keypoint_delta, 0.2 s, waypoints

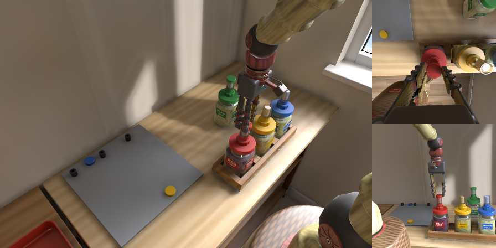R 188 591 620, 0 100 0, 70 0 71, 36. Base. Camera 854, -1 70 72, 100 1 0

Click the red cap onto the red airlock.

R500505500508500507493500492 B501500500
